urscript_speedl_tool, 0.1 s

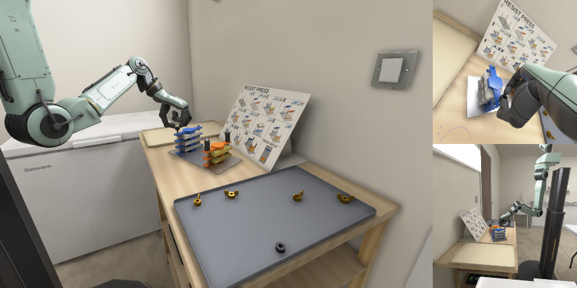R -162 248 798, 0 100 0, 98 0 18, 5, tips 22 38 129, 24 70 131, 8 54 78, -13 50 69. Base. Camera 373, -1 37 93, 100 2 0

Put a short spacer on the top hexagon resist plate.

speedl(in_tool([0.001, -0.001, 0.009, 0.00, 0.00, 0.00]), a=5)
rq_move(255)
set_thumb([0.000, 0.000, 0.000])
set_index([0.000, 0.000, 0.000])
set_middle([0.000, 0.000, 0.000])
set_ring([0.000, 0.000, 0.000])
set_base([0.000, 0.000, 0.00])
